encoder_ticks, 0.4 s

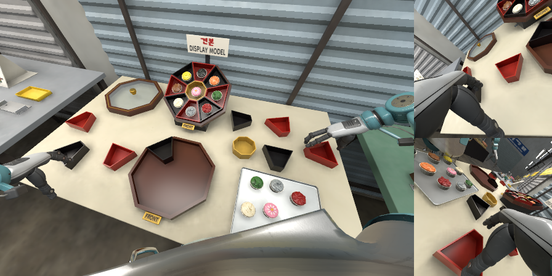R joints -15 75 15 77 116 -79 -91, 340 -532 67, 0 1 -100, 38 93 1, 96, tips 15 -13 123, 21 104 125, 4 106 125. L joints -3 101 -17 126 47 -36 59, 407 391 102, 0 0 -100, -100 5 0, 96, tips 15 12 123, 21 -106 124, 4 -106 125. Torso joints 336. Base. Head -13 53. Camera 131 -17 534, 59 -13 -79, -22 -98 0
1880,2903,2221,2929,3367,1144,1016,96,15,-13,123,21,104,125,4,106,125,2008,3197,1855,3487,2587,1639,2717,96,15,12,123,21,-106,124,4,-106,125,336,0,0,2048,1902,2646

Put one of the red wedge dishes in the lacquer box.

1878,2902,2229,2913,3362,1136,1007,96,15,-13,123,21,105,124,4,107,125,2008,3197,1856,3487,2587,1639,2717,96,15,12,123,21,-106,124,4,-106,125,336,0,0,2048,1902,2646
